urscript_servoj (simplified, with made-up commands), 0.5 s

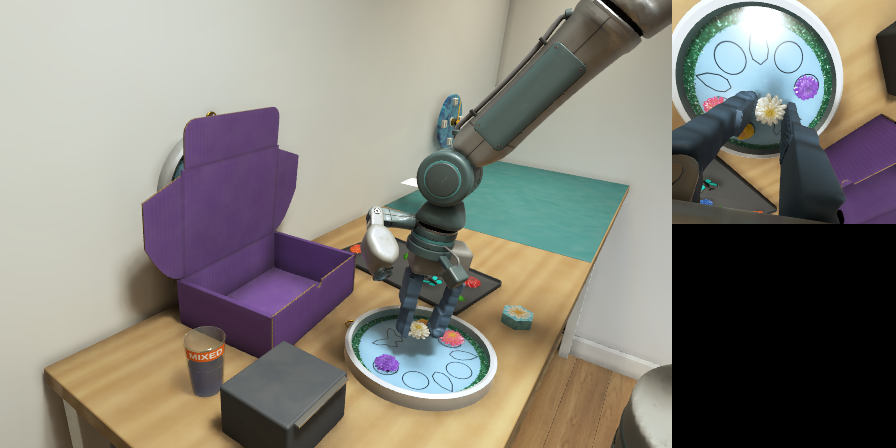R joints -16 19 124 5 30 57, 466 135 882, 10 8 -99, 71 69 12, 34. Torso joints 110. Base. Camera 162 686 1292, 60 -71 -37, -75 -66 5
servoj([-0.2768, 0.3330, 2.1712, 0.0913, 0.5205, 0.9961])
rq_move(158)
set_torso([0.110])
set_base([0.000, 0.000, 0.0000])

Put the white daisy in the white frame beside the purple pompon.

servoj([-0.4037, 0.3359, 2.2085, 0.1639, 0.5074, 0.7094])
rq_move(166)
set_base([0.000, 0.000, -0.0001])
